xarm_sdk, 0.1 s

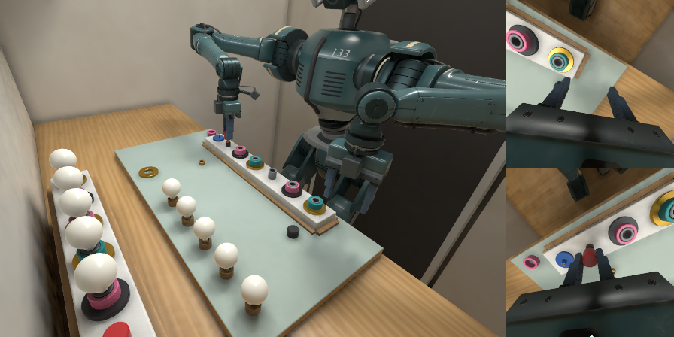R 330 -168 919, 0 0 -100, 27 96 0, 25. L 331 298 948, 0 0 -100, -26 97 0, 70. Base. Camera 775 523 1287, -54 -66 -52, -80 60 5
right.set_servo_cartesian([329.9, -167.7, 919.4, -179.9, 0.1, 164.6])
right.set_gripper_position(190)
left.set_servo_cartesian([331.2, 298.2, 948.4, 179.8, 0.0, -165.0])
left.set_gripper_position(540)
base.move(0.0, 0.0, 0.0)

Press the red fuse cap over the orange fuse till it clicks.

right.set_servo_cartesian([329.9, -167.7, 914.4, -179.9, 0.2, 164.7])
right.set_gripper_position(1)
left.set_servo_cartesian([331.4, 298.4, 948.4, 179.8, 0.0, -165.0])
base.move(-0.2, 0.0, 0.0)
